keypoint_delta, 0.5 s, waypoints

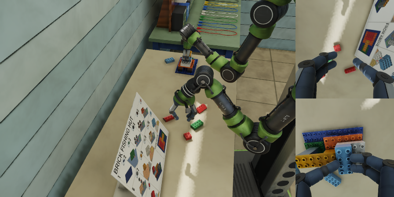R 223 897 1370, -1 100 -1, -30 -1 -96, 19, tips 0 -18 127, 12 18 128, -12 18 129. L 125 805 751, 1 100 0, -100 1 -1, 35, tips 0 27 145, 12 -25 147, -12 -25 147. Base. Camera 1724, -3 67 74, 100 4 0

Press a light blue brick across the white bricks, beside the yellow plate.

R500495501497500483506500513t500502501i500498501m500497501 L499500503500500499500500499t500501500i500499500m500500500 B500500500
